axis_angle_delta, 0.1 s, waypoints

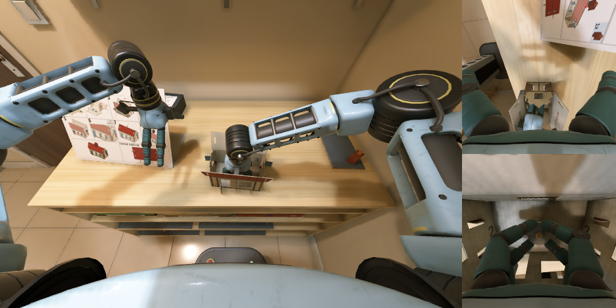R 419 -24 41, 19 -2 -98, -11 -99 0, 4, tips 19 -10 128, 19 11 129, -19 17 130, -19 -16 130. L 443 196 190, 0 0 -100, 99 -11 0, 112, tips 18 93 114, 19 -93 114, -19 -95 113, -19 95 113. Base. Head 0 54. Camera 127 1 552, 59 0 -81, 0 -100 0

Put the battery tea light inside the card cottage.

right position: 0.1 -0.1 -0.1; rotation: 0.25 -0.32 -0.92 0.3; gripper: 0.0; thumb: -0.1 0.2 0.0; index: 0.0 -0.4 -0.1; middle: 0.0 -0.9 -0.3; ring: 0.0 1.0 -0.3
left position: 0.0 -0.1 0.0; rotation: 0.75 -0.07 -0.65 0.4; thumb: 0.0 0.1 -0.1; index: 0.0 -0.1 -0.1; middle: 0.0 0.0 0.0; ring: 0.0 0.0 0.0
base: 0.0 0.0 0.0
head: -0.6 -0.6
